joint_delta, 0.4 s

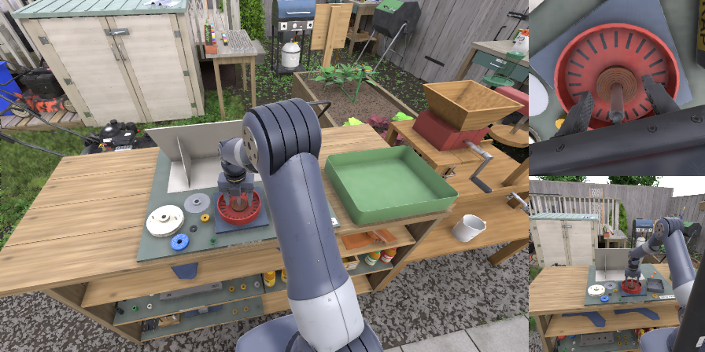R joints -13 45 79 0 56 28, 547 111 59, 0 0 -100, -26 -96 0, 68. Torso joints 531. Base. Camera 22 136 690, 70 -15 -70, -22 -98 0

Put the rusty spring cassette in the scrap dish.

R500509503500486500500 B500500500
